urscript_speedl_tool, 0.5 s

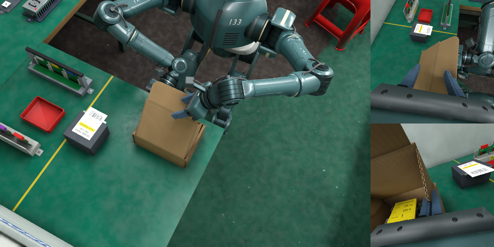R -58 1065 547, -48 26 -84, -86 7 51, 2. L 49 901 488, -59 79 17, 44 13 89, 59. Base. Camera 1173, 6 90 43, 100 -7 0

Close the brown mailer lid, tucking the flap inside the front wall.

speedl(in_tool([0.000, 0.000, 0.000, 0.00, 0.00, 0.00]), a=5) # right
rq_move(255) # right
speedl(in_tool([-0.037, 0.036, 0.050, -0.06, 0.00, -0.03]), a=5) # left
rq_move(117) # left
set_base([0.000, 0.000, 0.000])
